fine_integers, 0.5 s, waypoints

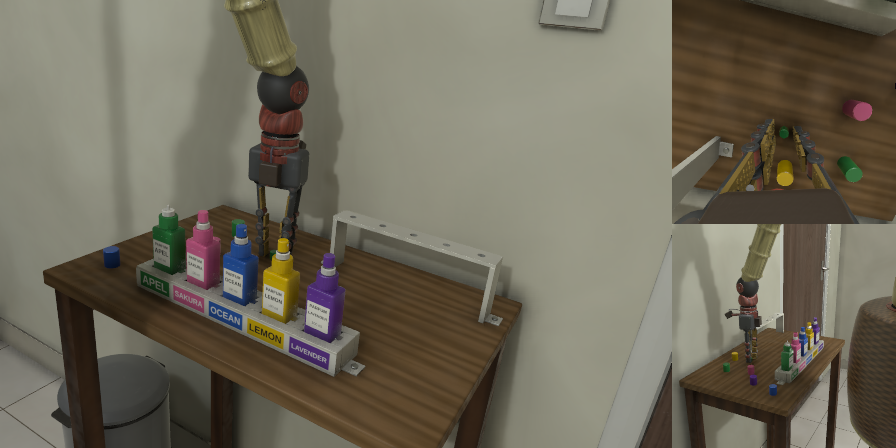R 653 26 23, 0 0 -100, -51 86 0, 28. Base. Camera 110 -671 433, 65 66 -38, 73 -68 9
65268,2630,2332,8357,-30245,-25,2758,0,0,0

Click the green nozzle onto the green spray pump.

65194,2592,2269,8364,-30263,-19,661,-6,1,0
